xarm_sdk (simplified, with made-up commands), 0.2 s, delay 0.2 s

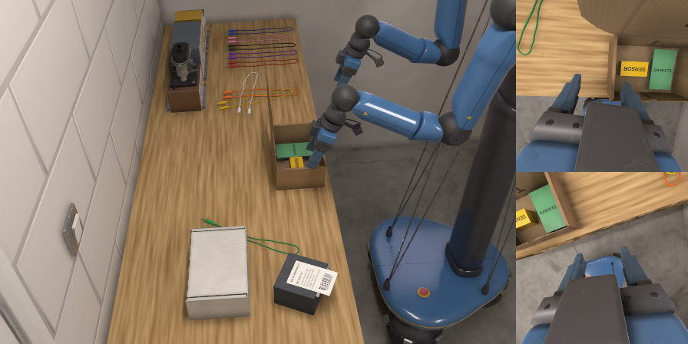R 407 -182 1050, 34 -5 -94, -14 -99 0, 62. L 541 153 1022, 38 -5 -92, -13 -99 0, 70. Base. Camera 707 1368 2056, 0 -75 -67, -100 5 -5
right.set_servo_cartesian([406.8, -181.5, 1050.1, -179.9, -20.0, -8.2])
right.set_gripper_position(559)
left.set_servo_cartesian([540.6, 153.5, 1021.7, 180.0, -22.6, -7.4])
left.set_gripper_position(629)
base.move(0.0, 0.0, 0.0)

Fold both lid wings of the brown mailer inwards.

right.set_servo_cartesian([431.8, -180.7, 1053.1, -177.7, -21.6, 0.5])
right.set_gripper_position(324)
left.set_servo_cartesian([550.6, 157.4, 1032.3, 178.5, -24.3, -14.9])
left.set_gripper_position(322)
base.move(0.0, 0.1, 0.0)
